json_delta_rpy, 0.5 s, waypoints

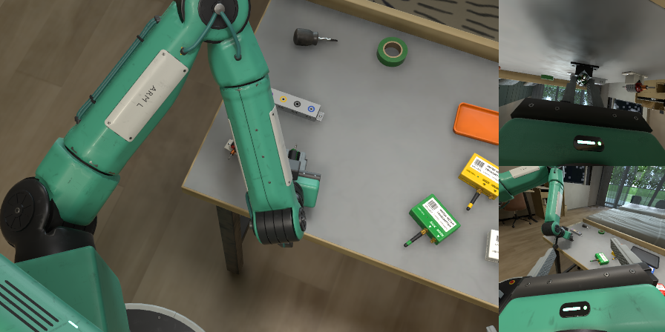R 592 -83 268, -6 99 -15, 96 10 28, 110. L 494 345 39, 35 74 -57, -90 44 1, 22. Camera 302 -137 1231, 8 38 -92, 97 -24 -1

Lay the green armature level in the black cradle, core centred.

{"right": {"position": {"x": 0.1, "y": 0.1, "z": -0.2}}, "left": {"position": {"x": -0.4, "y": 0.3, "z": -1.5}, "grip": 0.50}}
